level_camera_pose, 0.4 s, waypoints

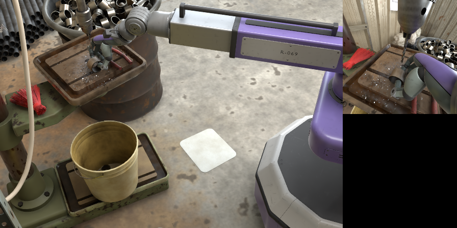R -305 903 1148, -39 87 -31, -63 0 77, 11, tips 18 26 104, 18 67 105, 7 37 87, -9 31 78, -18 33 71. Camera 1479, -5 70 71, 100 7 0
R424726537461587469437500577011t500500500i500500500m500500500r500500500l500500500

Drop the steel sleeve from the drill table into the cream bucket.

R424726537461587469437500577003t500505500i501492499r499499499
